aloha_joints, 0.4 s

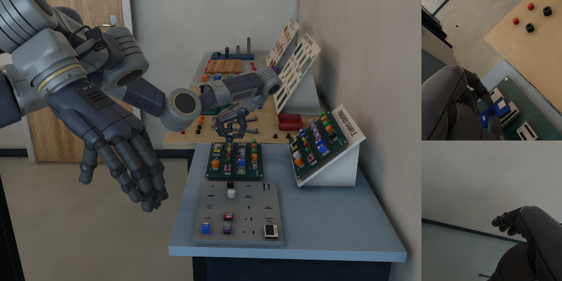R joints -46 100 52 127 -88 -97 -62, 370 -291 1098, 0 0 -100, 94 -34 0, 96, tips 15 -12 123, 21 106 124, 4 106 125, -13 107 122, -28 104 102. L joints 14 64 45 37 -72 -115 124, 453 499 842, -3 4 -100, 99 -16 -3, 7, tips 18 -31 107, 18 -61 108, 6 -45 64, -11 -43 57, -22 -41 52. Torso joints 541. Base. Camera 546 -759 1355, -11 92 -38, 99 11 -3
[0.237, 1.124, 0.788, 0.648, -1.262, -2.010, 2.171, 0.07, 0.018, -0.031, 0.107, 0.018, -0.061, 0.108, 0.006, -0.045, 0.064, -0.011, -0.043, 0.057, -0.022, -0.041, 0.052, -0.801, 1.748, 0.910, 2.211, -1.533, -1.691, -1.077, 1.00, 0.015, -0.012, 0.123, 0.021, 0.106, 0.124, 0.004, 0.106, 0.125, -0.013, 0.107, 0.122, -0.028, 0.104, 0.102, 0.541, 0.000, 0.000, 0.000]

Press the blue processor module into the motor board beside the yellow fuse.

[0.313, 1.219, 0.961, 0.476, -1.346, -2.012, 2.397, 0.00, 0.018, -0.037, 0.103, 0.020, -0.052, 0.103, 0.006, -0.045, 0.063, -0.010, -0.043, 0.055, -0.022, -0.041, 0.051, -0.800, 1.749, 0.910, 2.210, -1.533, -1.691, -1.078, 1.00, 0.015, -0.012, 0.123, 0.021, 0.106, 0.124, 0.004, 0.106, 0.125, -0.013, 0.107, 0.122, -0.028, 0.104, 0.102, 0.541, 0.000, 0.000, 0.000]
